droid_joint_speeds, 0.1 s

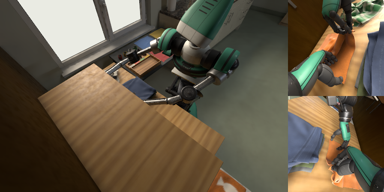R joints 61 47 -43 60 96 -81 -73, 578 -335 74, -2 1 -100, 30 96 0, 0, tips 15 36 125, 22 51 126, 3 51 126, -11 44 120, -28 48 109. L joints 78 -13 -84 38 61 -44 14, 599 -195 26, 0 -1 -100, -74 67 0, 55, tips 14 -12 124, 21 -82 125, 3 -82 126, -12 -81 122, -27 -84 109. Torso joints 225. Base. Camera 824 254 949, -41 -41 -81, -65 76 -6

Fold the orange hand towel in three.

[0.00, 0.00, 0.00, 0.00, 0.00, 0.00, 0.00, 1.00, 0.000, 0.000, 0.000, 0.000, 0.000, 0.000, 0.000, 0.000, 0.000, 0.000, 0.000, 0.000, 0.000, 0.000, 0.000, -0.02, -0.08, 0.02, -0.17, 0.04, 0.05, -0.11, 0.43, 0.000, 0.000, 0.000, 0.000, 0.000, 0.000, 0.000, 0.000, 0.000, 0.000, 0.000, 0.000, 0.000, 0.000, 0.000, 0.000, 0.000, 0.000, 0.00]
